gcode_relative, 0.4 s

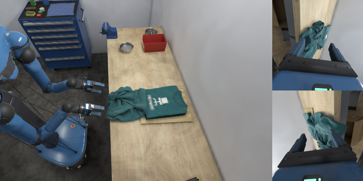R 524 -97 991, 91 -2 -42, -42 1 -91, 81. L 527 110 991, 91 -1 -42, 42 -1 91, 81. Base. Camera 684 -647 1991, 10 58 -81, 99 -13 3

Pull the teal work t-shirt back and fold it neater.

T1 G91 G1 X-32.1 Y-2.0 Z-48.1 A0.1 B-9.5 C-0.2 S81.4
T2 G91 G1 X-31.4 Y0.8 Z-48.5 A0.1 B-9.4 C0.1 S81.4
